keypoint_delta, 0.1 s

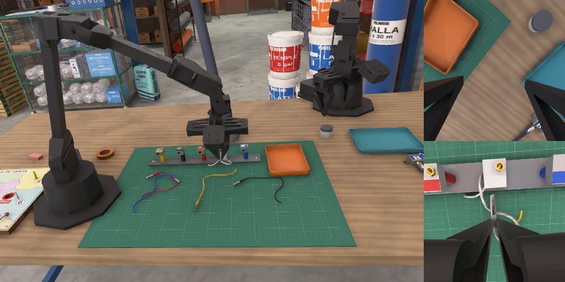R -18 435 721, 0 99 11, 100 1 -8, 4. L 286 345 763, -4 100 2, 86 2 51, 66. Camera 484, -4 47 88, 100 9 0

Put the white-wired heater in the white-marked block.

R500500500504501500495501501
